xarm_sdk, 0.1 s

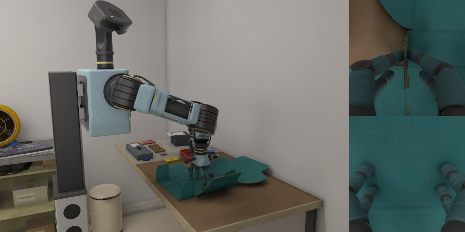R 456 -15 16, 0 0 -100, -8 100 0, 95, tips 18 -56 131, 19 55 131, -19 56 131, -19 -56 131. L 534 127 63, 21 2 -98, 8 -100 0, 0, tips 19 5 130, 19 -8 127, -19 -28 131, -19 28 131. Base. Camera -161 -1110 541, 40 90 -17, 91 -41 -1
right.set_servo_cartesian([456.2, -15.0, 15.7, 179.9, 0.2, -175.4])
right.set_gripper_position(721)
right.move_thumb(18.4, -56.0, 131.0)
right.move_index(18.6, 55.0, 131.0)
right.move_middle(-18.6, 55.6, 131.3)
right.move_ring(-18.6, -55.7, 131.0)
left.set_servo_cartesian([534.1, 126.8, 63.2, 179.9, -12.1, 4.7])
left.set_gripper_position(0)
left.move_thumb(18.9, 5.1, 129.7)
left.move_index(18.6, -8.2, 127.0)
left.move_middle(-18.6, -27.6, 131.1)
left.move_ring(-18.6, 27.7, 131.2)
base.move(0.0, 0.0, 0.0)

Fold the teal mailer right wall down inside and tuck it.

right.set_servo_cartesian([455.9, -15.9, 5.7, 180.0, -0.1, -175.4])
right.set_gripper_position(607)
right.move_thumb(17.7, -52.9, 131.9)
right.move_index(18.6, 52.7, 131.0)
right.move_middle(-18.6, 54.8, 132.0)
right.move_ring(-18.6, -53.4, 131.6)
left.set_servo_cartesian([517.8, 124.6, 70.6, 180.0, -11.9, 4.7])
left.move_thumb(18.5, -11.8, 120.0)
left.move_index(18.6, 9.5, 116.6)
left.move_middle(-18.6, -28.0, 131.2)
left.move_ring(-18.6, 28.0, 131.2)
